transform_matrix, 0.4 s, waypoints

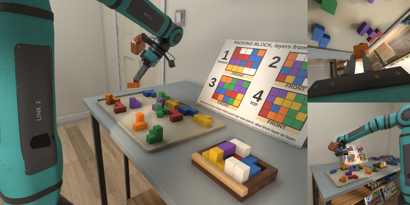R 554 169 113, -47 38 -80, -80 -56 21, 20. Camera -19 -463 321, 68 64 -35, 68 -73 0
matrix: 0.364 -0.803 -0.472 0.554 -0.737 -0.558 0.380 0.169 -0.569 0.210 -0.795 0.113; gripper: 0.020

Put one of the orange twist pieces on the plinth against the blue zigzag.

matrix: -0.234 -0.931 -0.279 0.533 -0.860 0.065 0.506 0.105 -0.453 0.358 -0.816 0.116; gripper: 0.000
